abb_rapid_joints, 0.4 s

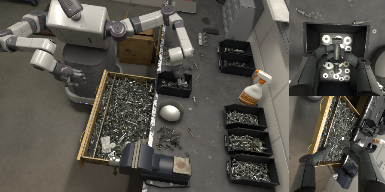R joints 133 9 -74 75 126 -86 -43, 627 147 346, -27 51 -82, -38 72 57, 27, tips 0 -23 145, 12 21 146, -12 21 146. L joints 90 121 -59 104 -94 89 -14, 402 698 193, 0 33 -94, 100 -1 0, 10, tips 0 14 145, 12 -14 146, -12 -13 147. Torso joints 38. Camera 1351 498 1297, -59 -1 -81, -12 99 8
T_ROB_R: MoveAbsJ [133.0,8.9,-74.4,75.2,126.4,-85.8,-43.4], vmax, fine, tool0;
T_ROB_R: g_MoveTo 26.9;
T_ROB_R: Set_thumb [0.0,-22.8,145.2];
T_ROB_R: Set_index [11.5,20.9,146.2];
T_ROB_R: Set_middle [-11.5,21.5,146.3];
T_ROB_L: MoveAbsJ [90.4,121.4,-59.4,104.1,-94.2,88.9,-14.3], vmax, fine, tool0;
T_ROB_L: g_MoveTo 10.0;
T_ROB_L: Set_thumb [0.0,13.5,144.9];
T_ROB_L: Set_index [11.5,-13.8,145.9];
T_ROB_L: Set_middle [-11.5,-13.2,146.6];
Set_torso [38.3];

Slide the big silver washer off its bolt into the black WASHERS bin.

T_ROB_R: MoveAbsJ [132.9,8.9,-74.4,75.2,126.4,-85.7,-43.5], vmax, fine, tool0;
T_ROB_R: g_MoveTo 27.0;
T_ROB_R: Set_thumb [0.0,-22.8,145.0];
T_ROB_R: Set_index [11.5,21.2,146.3];
T_ROB_R: Set_middle [-11.5,21.0,146.3];
T_ROB_L: MoveAbsJ [89.7,122.4,-57.7,111.0,-102.2,89.1,-8.2], vmax, fine, tool0;
T_ROB_L: g_MoveTo 0.0;
T_ROB_L: Set_thumb [0.0,-8.4,133.5];
T_ROB_L: Set_index [11.5,2.4,139.1];
T_ROB_L: Set_middle [-11.5,5.6,137.7];
